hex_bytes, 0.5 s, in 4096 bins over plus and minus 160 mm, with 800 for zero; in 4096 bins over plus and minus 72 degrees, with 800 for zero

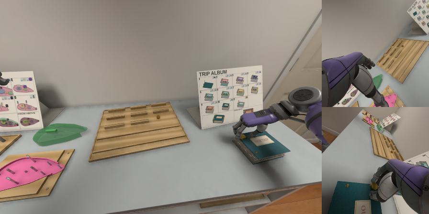R 362 390 317, 0 100 1, -97 0 25, 22, tips 14 28 124, 24 66 125, 6 66 125, -10 41 59. L -344 91 160, 0 100 0, -16 0 -99, 96, tips 15 12 123, 21 -106 124, 4 -106 125, -13 -107 122. Base. Head 9 36. Camera 453, 0 59 80, 100 0 0

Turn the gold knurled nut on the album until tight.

7FC8027FF7FA803719FFF82693378D7EA7517D37F87527C58017F87FD800800800800800800000800800800800800800800800800800800800800800800800800
